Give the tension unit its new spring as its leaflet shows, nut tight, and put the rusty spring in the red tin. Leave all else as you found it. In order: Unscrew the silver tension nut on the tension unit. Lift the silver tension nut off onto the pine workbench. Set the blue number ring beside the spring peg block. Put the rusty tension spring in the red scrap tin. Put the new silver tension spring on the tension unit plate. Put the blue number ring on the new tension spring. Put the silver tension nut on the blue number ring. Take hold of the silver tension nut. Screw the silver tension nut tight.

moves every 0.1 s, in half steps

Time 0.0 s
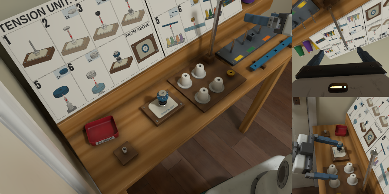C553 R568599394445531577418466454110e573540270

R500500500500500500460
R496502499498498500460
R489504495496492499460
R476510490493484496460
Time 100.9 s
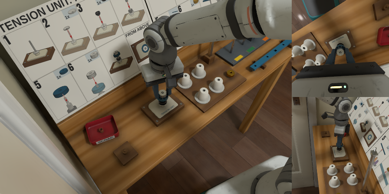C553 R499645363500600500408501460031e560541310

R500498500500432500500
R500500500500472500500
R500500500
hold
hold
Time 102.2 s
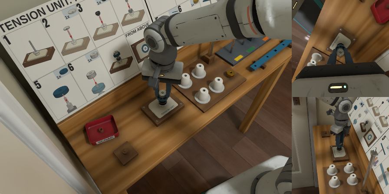C553 R499645363500600500405500530024e560541310

R500500500500614498500
R500500500502614499500
R502500500502612499500
R502500500500612500500
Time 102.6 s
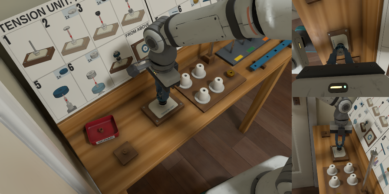C553 R499645363500600500457500590024e560541310

R502500500500614500500
R502500500500614500500
R502500500500614498500
R502500500500614498500
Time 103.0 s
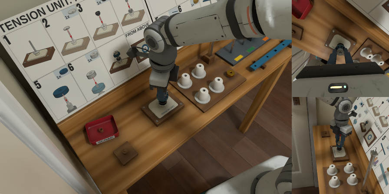C553 R499645363500600500527500596024e560541310

R502500500500614498500
R502500500502614500500
R500500500502612499500
R500500500500612498500
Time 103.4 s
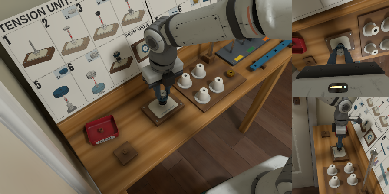C553 R499645363500600500593500538024e560541310

R500500500500614500500
R500500500500614500500
R500500500500614500500
R500500500500614500500
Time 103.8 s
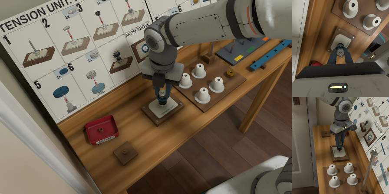C553 R499645363500600500591500458024e560541310

R500500500500614498500
R500500500500614498500
R500500500502612499500
R500500500502612500500
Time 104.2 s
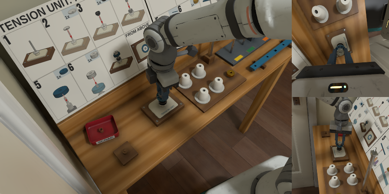C553 R499645363501600500532500405024e560541310

R500500500502614500500
R500500500500614500500
R500500500500606500500
R500500500500568500500
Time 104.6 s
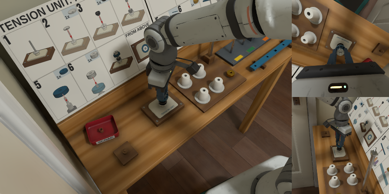C553 R499645363500600500463500407024e560541310

R500500500500528500500
hold
hold
R500500500500488500510
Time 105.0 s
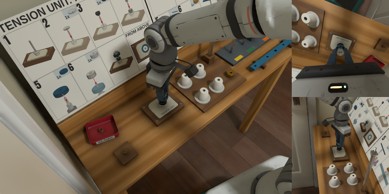C553 R499645363500600500453500412024e560541310

R500500500500470500507
R500500500500440500500
R500500500500412500500
R500500500500396500500
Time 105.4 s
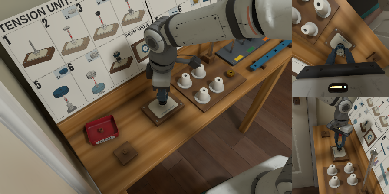C553 R499645363500600500499500400031e560541310

R500500500500394500500
R500500500500394500500
R500500500498394500500
R500498500498394500500
